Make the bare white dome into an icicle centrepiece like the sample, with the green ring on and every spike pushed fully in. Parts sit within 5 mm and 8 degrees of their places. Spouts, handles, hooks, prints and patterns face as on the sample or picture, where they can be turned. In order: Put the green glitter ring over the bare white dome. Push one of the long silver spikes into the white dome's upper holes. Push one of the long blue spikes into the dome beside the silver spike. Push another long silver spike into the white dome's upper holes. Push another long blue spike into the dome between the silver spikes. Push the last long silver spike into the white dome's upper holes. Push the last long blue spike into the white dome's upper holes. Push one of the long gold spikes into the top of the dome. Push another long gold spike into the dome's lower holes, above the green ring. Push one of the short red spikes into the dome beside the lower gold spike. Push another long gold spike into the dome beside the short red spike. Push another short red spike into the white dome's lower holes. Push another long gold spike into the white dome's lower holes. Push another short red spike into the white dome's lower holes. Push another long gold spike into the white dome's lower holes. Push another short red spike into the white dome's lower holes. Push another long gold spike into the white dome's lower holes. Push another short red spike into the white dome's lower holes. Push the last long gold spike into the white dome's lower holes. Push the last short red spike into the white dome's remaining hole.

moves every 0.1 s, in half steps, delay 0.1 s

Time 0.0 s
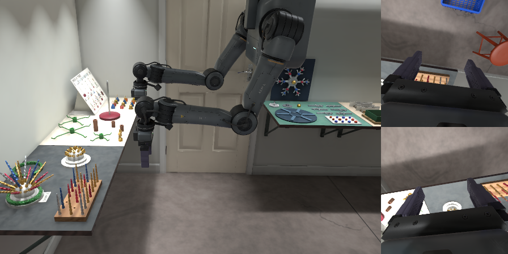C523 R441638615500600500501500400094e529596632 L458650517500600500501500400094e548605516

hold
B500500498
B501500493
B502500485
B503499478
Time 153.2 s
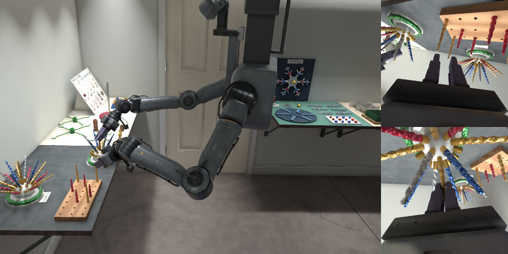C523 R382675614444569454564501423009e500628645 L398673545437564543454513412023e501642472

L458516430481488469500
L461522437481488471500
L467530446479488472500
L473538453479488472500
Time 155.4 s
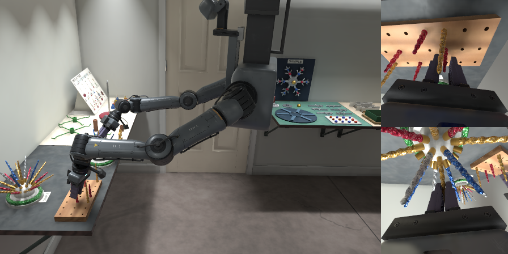C523 R382675614444569454564501423009e500628645 L383695521473596507475500403022e473628497

hold
hold
hold
hold
L502484498
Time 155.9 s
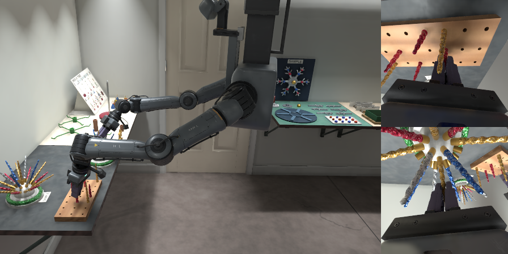C523 R382675614444569454564501423009e500628645 L383695521473596507475500403008e473628497

L500466500500502500500
L496450511504506507500
L494442526508512517500
L492448547510516525500
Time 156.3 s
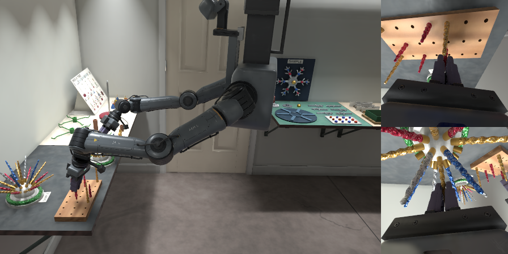C523 R382675614444569454564501423009e500628645 L381685525467594511471501404008e474627493

L489458570510518528500
L493470588511518530500
L497476597511518532500
L505484603511518532500
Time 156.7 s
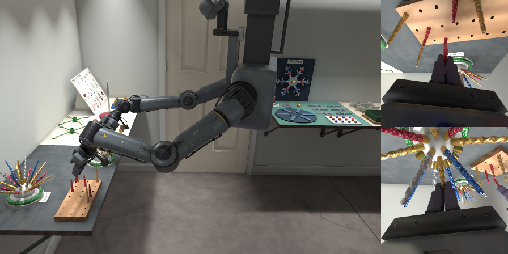C523 R382675614444569454564501423009e500628645 L380678543449583524458500409008e479634491

L512490608513520530500
L520496608514520528500
L525500605514522528500
L530506600514522528500
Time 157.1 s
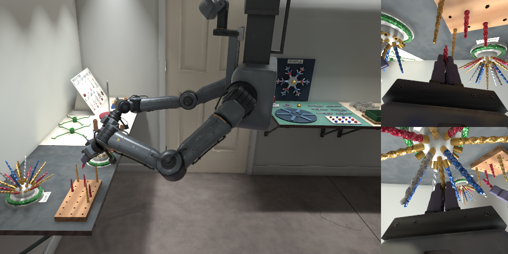C523 R382675614444569454564501423009e500628645 L384676567438568540444499417008e485643491

L535510593516524525500
L541514583517524523500e531530499
L540516571517524523500e528526498
L540520559517526523500
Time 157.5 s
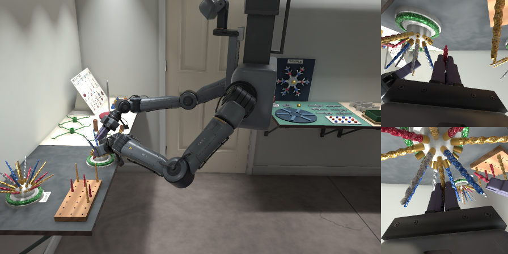C523 R382675614444569454564501423009e500628645 L392679585437550559431497428008e492649492

L538520551517526521500
L533522540517526519500
L527520529517524519500
L516516515512518516500
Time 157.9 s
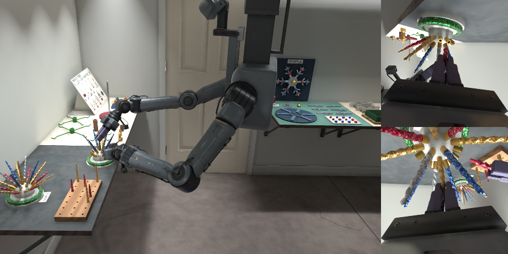C523 R382675614444569454564501423009e500628645 L399683595443532576419494442008e496654493

L506510509506510509500
L501504504503504503500
hold
L502502498
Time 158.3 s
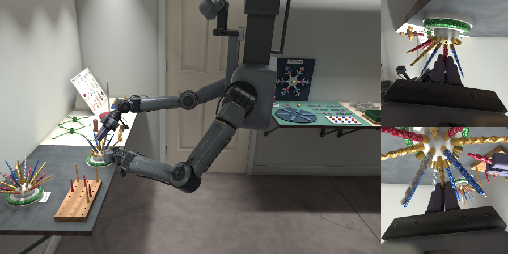C523 R382675614444569454564501423009e500628645 L399684596446527580416492446008e496654494

hold
L502502500
R505504495 L497508505
L492514510
L494512512
R505506495 L496510509
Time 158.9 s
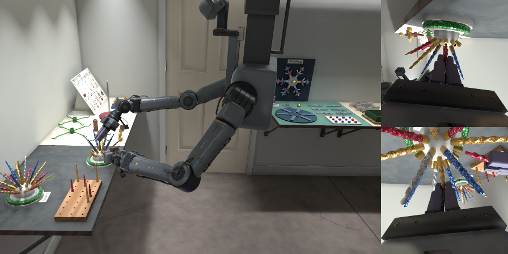C523 R382675614444569454564501423009e500628645 L398686598446527580416492446008e495655497

R505508497 L497508507
R507510496 L499508504
R507516496499498496500 L496514509
R509520496 L493518516498500498500
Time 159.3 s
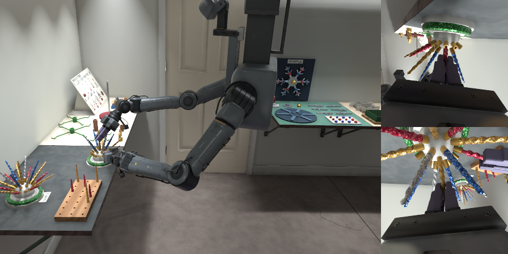C523 R382675614444569454564501423009e500627645 L397687599446526580416492446008e494655499

R511520495 L495518515
R513520493 L500514510
L503512505
hold
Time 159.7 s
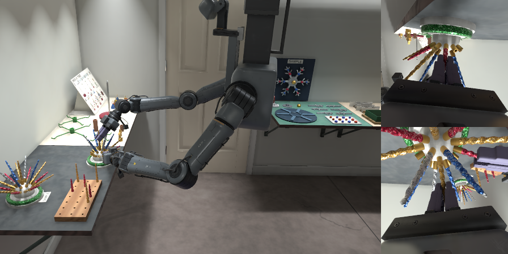C523 R382675614444569454564501423009e501628645 L396688601446527580416492446008e493655501

hold
R509514494 L503508503
R505508495499500496500 L502504500
R505506495 L504504501500494500500
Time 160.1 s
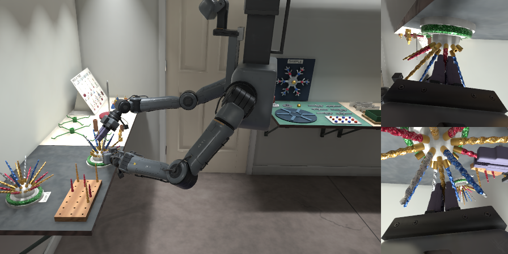C523 R382675614444570454564501423009e500628645 L396688601446527580416492446008e493655501

L507504503498488500500
L512504508496480501500
L515504511497472503500
L520504516498468502500
